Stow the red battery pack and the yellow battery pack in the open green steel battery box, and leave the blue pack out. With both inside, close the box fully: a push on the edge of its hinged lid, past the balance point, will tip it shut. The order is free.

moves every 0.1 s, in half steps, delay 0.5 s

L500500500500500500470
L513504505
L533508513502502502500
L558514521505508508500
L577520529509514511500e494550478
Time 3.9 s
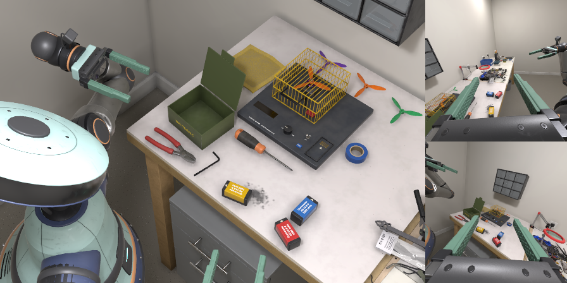C552 R514768387522511597597485480080e478829320 L461753483591511460460502409080e437805536

L589526532513520515500e482542482
L593532531516522517500
L595536527516522517500
L597538525516522519500
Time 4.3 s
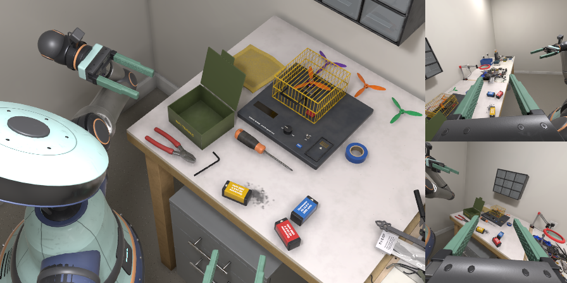C552 R514768387522511597597485480080e478829320 L466755485590512459458503409056e438808535

L594542521518522518500
L594546517518522516500
L593550509516520517500
L591554503516520519500e506438524
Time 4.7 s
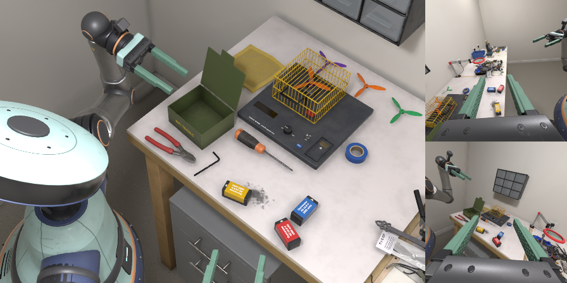C552 R514768387522511597597485480080e478829320 L485761492581527448444506417050e437815531

L578552497515518515500e506432522
L562548492513516513500e506434518
L549544489511514511500e525462506
L546548482511514511500e555496491
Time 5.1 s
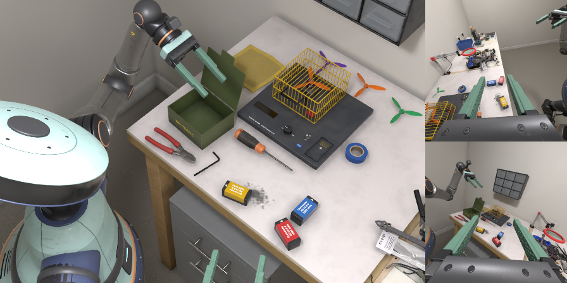C552 R514768387522511597597485480080e478829320 L505771496566544439430506429050e435810534

L551564465513518515500
L547574449513516515500
L541578440509512509500
L534580437505506506500
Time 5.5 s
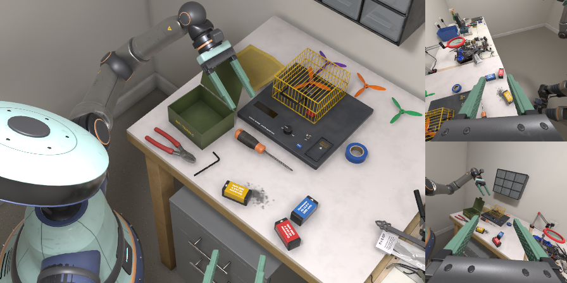C552 R514768387522511597597485480080e478829320 L521783495550558436420504440050e437796539

L534580437
L534580438
L534582438
L533582441
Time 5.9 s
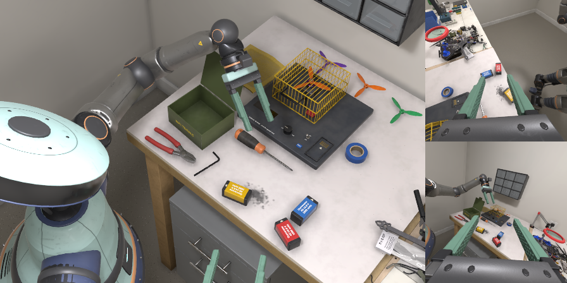C552 R514768387522511597597485480080e478829320 L531797486536568437413501451050e451797535

L533584443502500500500
L529578447
L524568458
L517558468
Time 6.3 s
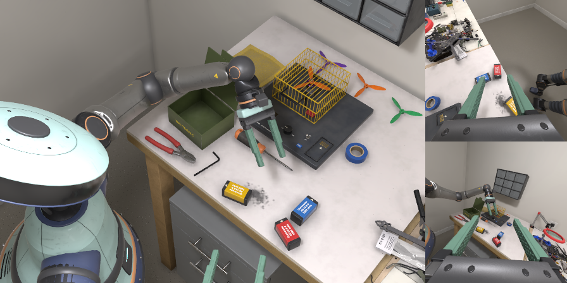C552 R514768387522511597597485480080e478829320 L538815472534570437412500453050e458806529

L514542477
L509526485
L503510494
hold
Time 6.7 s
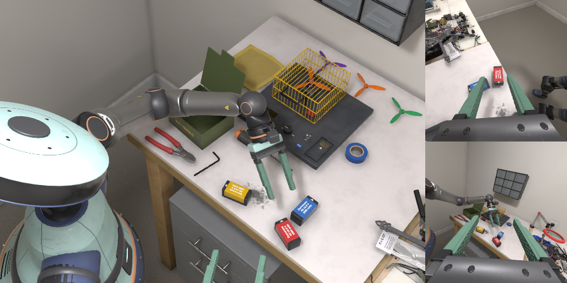C552 R514768387522511597597485480080e478829320 L545833460533570437412500453050e462814523

hold
hold
L501518492
L504538484
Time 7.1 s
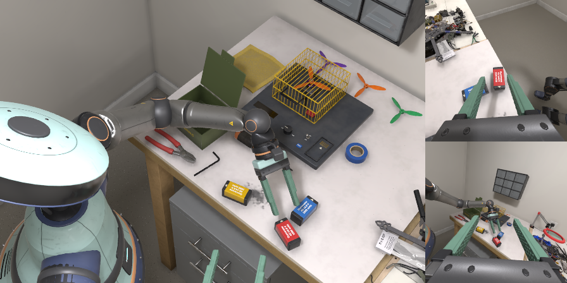C552 R514768387522511597597485480080e478829320 L547841455534570437412500453050e464818519

L508552475
L510554473500502500500
L510552475
L510548477
L508538481
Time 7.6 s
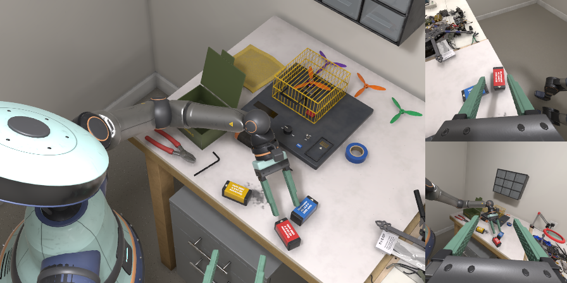C552 R514768387522511597597485480080e478829320 L547842455534570437412500453050e464819518

L505524487
L503512494
hold
L500500500
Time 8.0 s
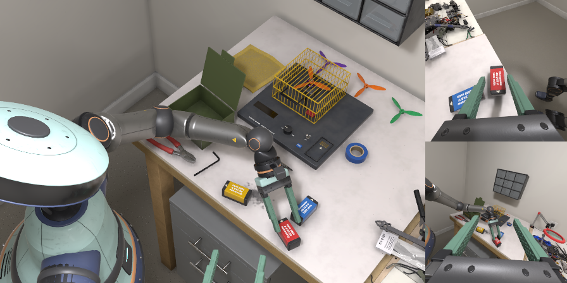C552 R514768387522511597597485480080e478829320 L549853449533570437411500454050e465823514

hold
L500500500500500500482
hold
hold
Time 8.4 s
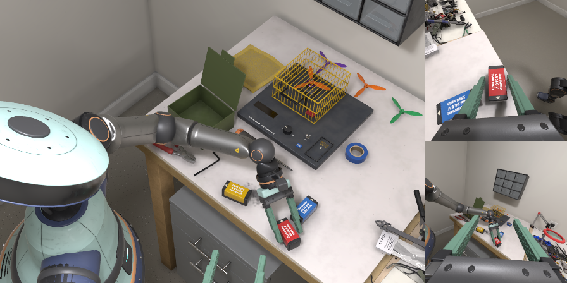C552 R514768387522511597597485480080e478829320 L551859446533570437411500454050e466825511

hold
L500500500500500500492
hold
L500496502
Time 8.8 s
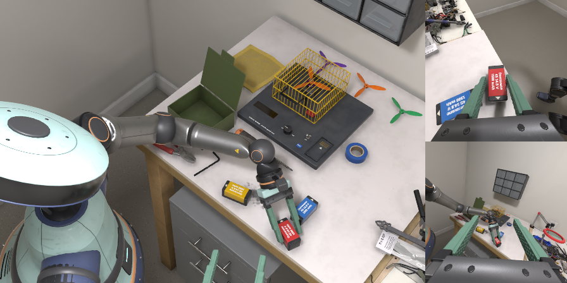C552 R514768387522511597597485480080e478829320 L551859446533570437411500454041e466825511

L498478504
L499454506500498500500
L497432510500492500500e501484514
L493418515500486500500
L488420523500478500500
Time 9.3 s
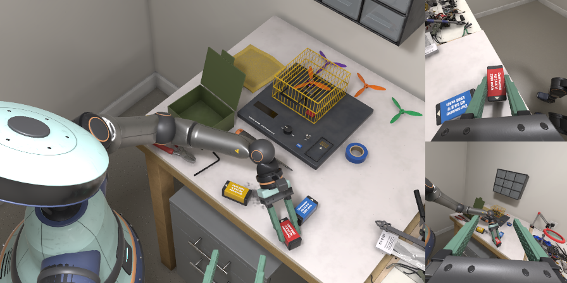C552 R514768387522511597597485480080e478829320 L551859446533570437411500454036e466825511

L485430532500470500500
L480442544498466500500
L475454553498466500500
L469468559500466500500
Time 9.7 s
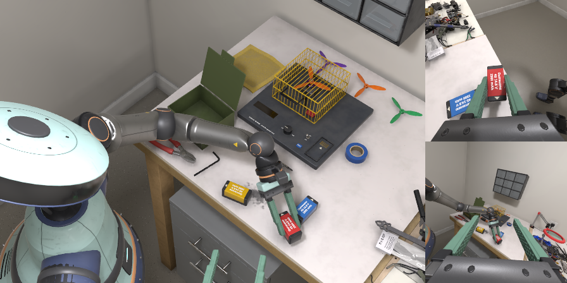C552 R514768387522511597597485480080e478829320 L550851448535570438413500451035e466823513

L464480566500464500500
L462490568500464500500e434478540
L462498570500464500500
L462502570500464500500
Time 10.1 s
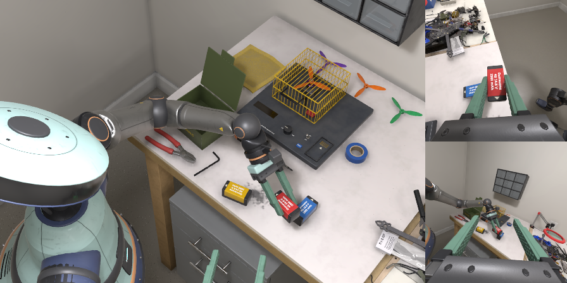C552 R514768387522511597597485480080e478829320 L547835455547570446425500434035e461818521

L460504570500466500500
L464504564500470500500
L469504555500472500500e448452519
L469504551500472502500e452484507
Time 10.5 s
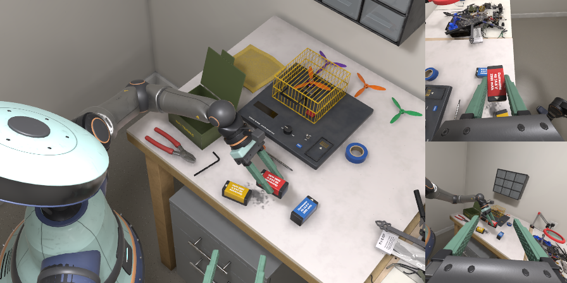C552 R514768387522511597597485480080e478829320 L539830468560570460444500417035e449813530

L465504556500472502500e449522493
L462504562500470500500e446548481
L458506568500466502500e448552477
L456506570501466506500
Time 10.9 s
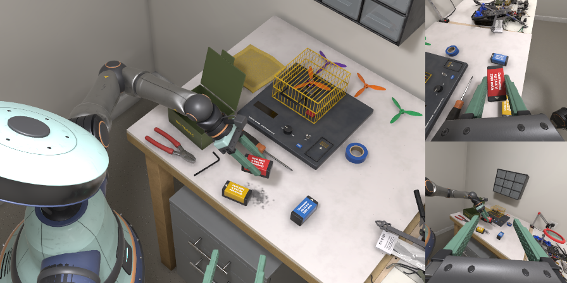C552 R514768387522511597597485480080e478829320 L531831483568569476467500406035e433802538

L456506570499466510500
L456506570499464512500
L456506570499464510500
L454508569499464508500
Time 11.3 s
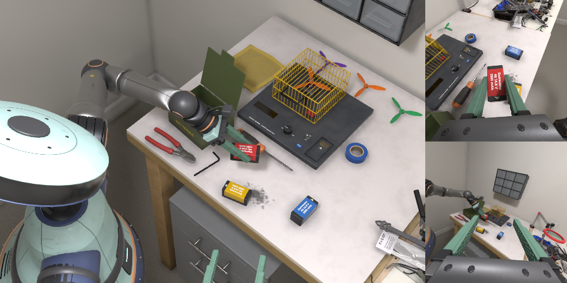C552 R514768387522511597597485480080e478829320 L523831495571570491487499401035e421804537

L452506571499464506500e466514483
L454506569500466504500e464508485
L454506569500464500500e464516477
L454506569502464498500e465524473
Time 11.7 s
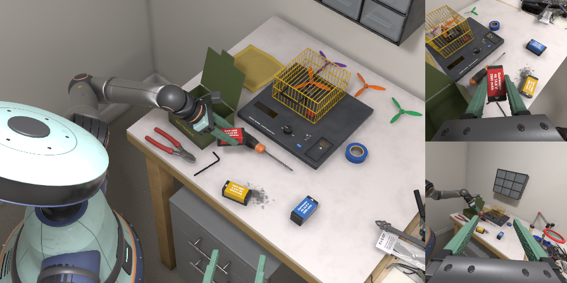C552 R514768387522511597597485480080e478829320 L514832510567574509514499401035e413812532

L452506567504466496500e465524469
L454504565505468493500
L458504562507472491500
L461504556507480491500
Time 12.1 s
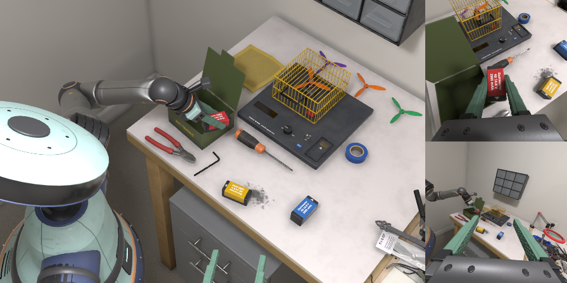C552 R514768387522511597597485480080e478829320 L504834525559577525539500408035e406815528

L470502543504488496500
L481502528
L491502513500498500500
hold
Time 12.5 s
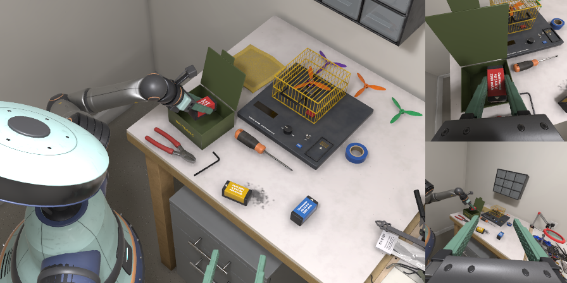C552 R514768387522511597597485480080e478829320 L494835540554574541561500421035e398821521

hold
hold
hold
hold
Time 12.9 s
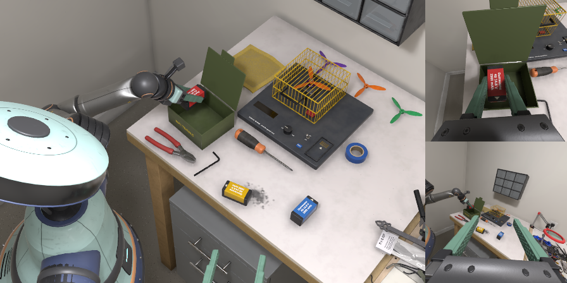C552 R514768387522511597597485480080e478829320 L487835550552570549569500428035e392823516

hold
L502498498
hold
L500498500
hold
L498504500
L498520502
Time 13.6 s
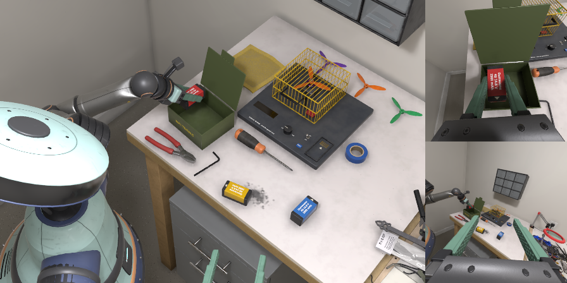C552 R514768387522511597597485480080e478829320 L487835551552570549569499428035e392824515

L498536504502502500500
L503546510502504500500
L509552511500504500500e491504489
L513556513
L513554513
